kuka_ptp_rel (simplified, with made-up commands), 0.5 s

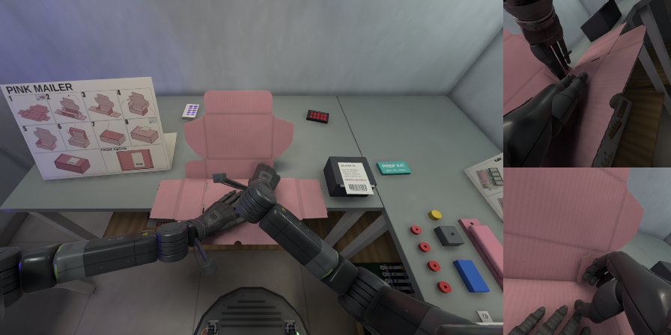R joints 21 6 -49 105 -27 -86 77, 468 -14 806, 31 14 -94, 87 -44 22, 35, tips 15 22 124, 21 73 125, 4 72 126, -13 73 122, -27 75 109. L joints 36 48 -84 115 -9 -31 61, 360 58 735, 24 -23 -94, -67 66 -34, 30, tips 55 -104 75, 27 -144 96, 4 -154 102, -18 -144 97, -40 -123 85. Torso joints 294. Base. Head 0 50. Camera 86 1 1377, 61 0 -79, 0 -100 0

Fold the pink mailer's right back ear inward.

R: PTP_REL {A1 -0.62, A2 14.81, A3 9.45, A4 14.08, A5 32.02, A6 3.80, A7 -12.18}
R: GRIP(41.2)
R: SET_thumb({thumb_x 0.4, thumb_y 4.4, thumb_z 0.3})
R: SET_index({index_x -0.2, index_y -1.2, index_z 0.7})
L: PTP_REL {A1 -0.01, A2 -0.02, A3 0.00, A4 -0.05, A5 -0.01, A6 0.03, A7 0.00}
L: GRIP(15.7)
L: SET_index({index_x 0.6, index_y -1.4, index_z -0.4})
L: SET_ring({ring_x 0.1, ring_y -1.0, ring_z -1.4})
